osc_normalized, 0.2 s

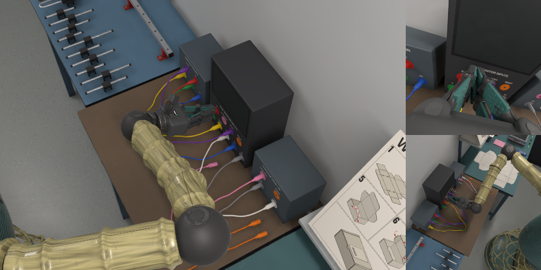R 807 11 139, 95 -5 -31, -5 -100 0, 2. Camera 367 -743 1333, 27 48 -83, 87 -49 0

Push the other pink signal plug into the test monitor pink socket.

[-0.107, -0.224, -0.032, 0.001, 0.003, -0.133, 0.89]
